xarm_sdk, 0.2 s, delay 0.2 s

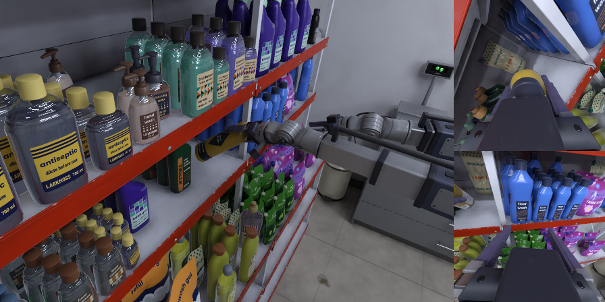R 674 -145 171, 88 -22 -42, -24 -97 0, 80. L 871 63 172, 88 -22 -42, -47 -53 -71, 51. Camera 435 888 701, 40 -74 -54, -86 -51 6
right.set_servo_cartesian([674.4, -145.2, 171.0, -180.0, -64.9, -13.9])
right.set_gripper_position(850)
left.set_servo_cartesian([870.8, 63.1, 171.9, -120.6, -34.5, -85.3])
left.set_gripper_position(543)

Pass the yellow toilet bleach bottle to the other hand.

right.set_servo_cartesian([674.0, -145.1, 171.3, -179.9, -64.9, -13.9])
left.set_servo_cartesian([858.5, 46.1, 200.5, -109.5, -24.3, -101.1])
left.set_gripper_position(441)
